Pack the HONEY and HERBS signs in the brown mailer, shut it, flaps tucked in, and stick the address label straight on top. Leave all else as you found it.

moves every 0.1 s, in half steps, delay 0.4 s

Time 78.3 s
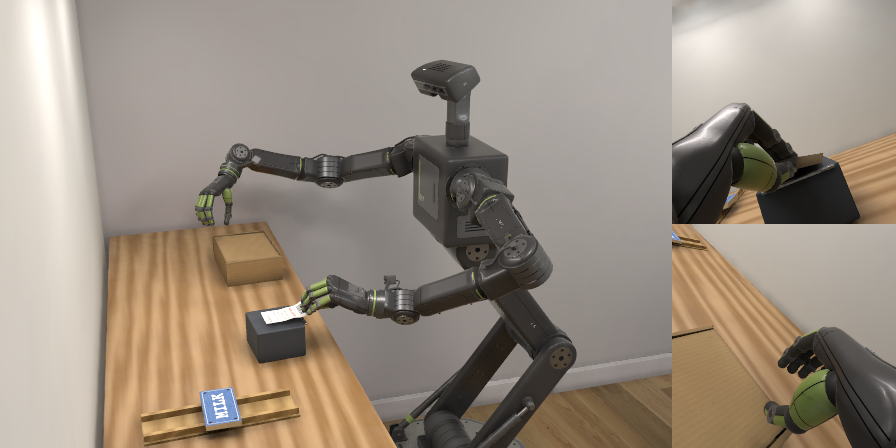C519 R413678779504593464436475427043t515519624i521576625m504577625r488578621l473581609e494658837 L481684649413547514548586516000t515460624i521451625m504447625r488450621l473451609e596649620

L475472583497502507500
L467488593499502504500
L465496594499500504500
L466498596
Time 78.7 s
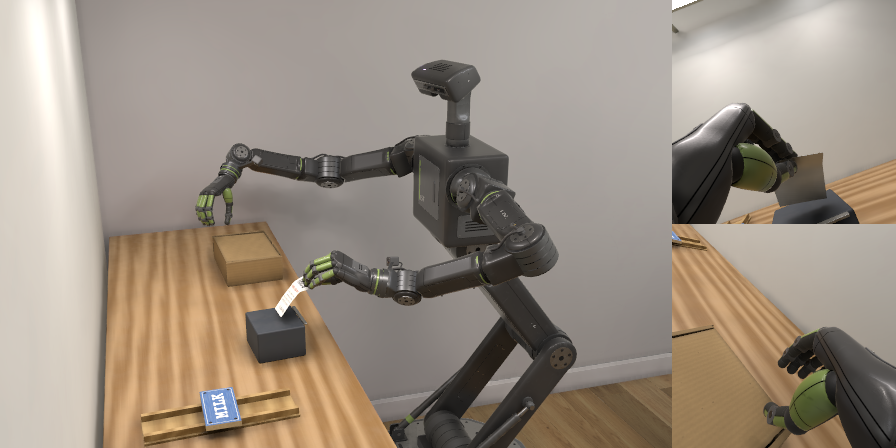C519 R413678779504593464436475427046t515517624i521577625m504577626r488578622l473581609e494657837 L482669652410541513542590514000t515460624i521451625m504447625r488450621l473451609e598642619

L468498595498500502500e422580536
L468498595e417570543
L467500593498500502500e417566551
L467500593e419560559
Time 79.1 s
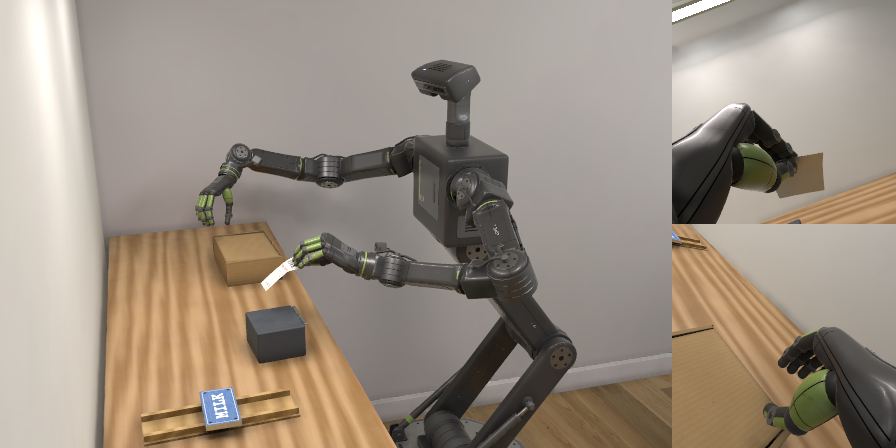C519 R413678779504593464436475427046t515516624i521577625m504577626r488578622l473581609e494657837 L475666671408537513539591513000t515460624i521451625m504447625r488450621l473451609e588660622

L467498593498502502500e420552565
L467498593e423546570
L467500593500500502500e427540576
L467498593500500502500e432532581
